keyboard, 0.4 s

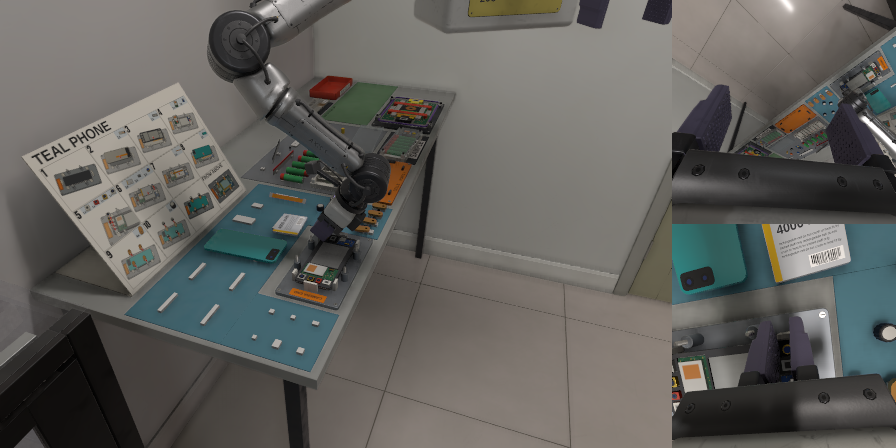R -30 572 823, -54 82 20, 34 1 94, 14. L 384 122 674, 0 100 0, -97 0 -24, 94. Base. Camera 1413, 0 56 83, 100 0 0

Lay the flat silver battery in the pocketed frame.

R> a4 r22 w2 k1 e4 l2 z40
